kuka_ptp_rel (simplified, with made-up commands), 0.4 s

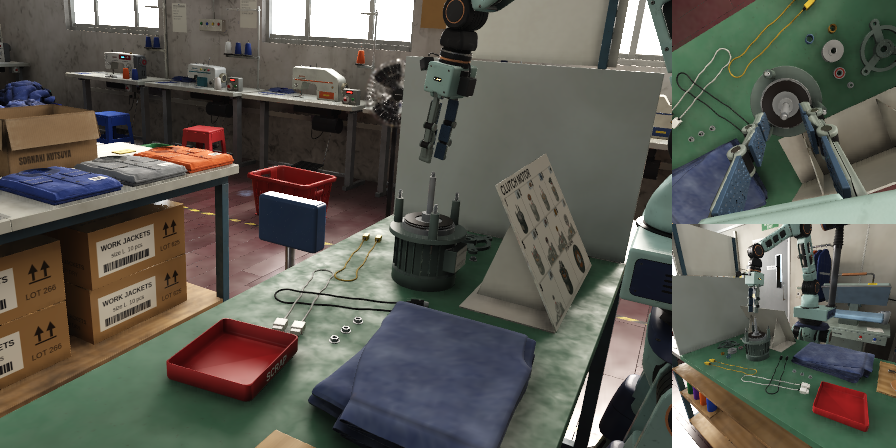R joints 2 18 -14 104 6 50 -6, 513 -113 294, 14 -3 -99, -21 -98 0, 44. Torso joints 440. Base. Camera 64 1067 520, 48 -82 -31, -86 -51 5

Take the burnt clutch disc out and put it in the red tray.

PTP_REL {A1 -0.70, A2 -0.47, A3 0.00, A4 2.49, A5 -0.43, A6 -2.59, A7 1.23}
